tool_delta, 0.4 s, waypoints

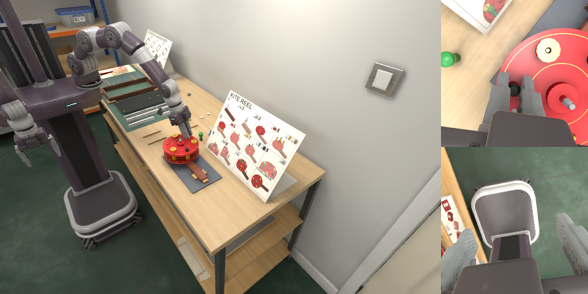R -716 656 725, 0 100 0, -80 0 -60, 94. L -148 656 888, 29 95 -13, -42 0 -91, 15. Base. Camera 755, 0 64 77, 100 0 0

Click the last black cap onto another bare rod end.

R501500500 L501501495500499500485 B500500500
